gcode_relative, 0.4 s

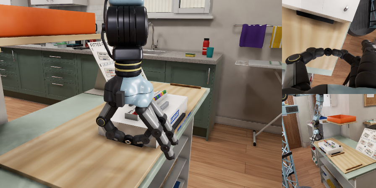R 572 44 72, -3 -7 -100, -95 32 1, 19, tips 0 -25 158, 30 106 171, 0 18 160, -30 105 171. Camera 584 564 352, -7 -96 -29, -100 7 2

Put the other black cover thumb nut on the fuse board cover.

G91 G1 X-9.5 Y-16.5 Z18.6 A-22.5 B7.5 C0.1 S3.7
M100 (thumb) 0.0 2.0 -1.5
M100 (index) 0.0 -6.5 3.6
M100 (middle) 0.0 -4.1 -1.7
M100 (ring) 0.0 -6.8 3.8
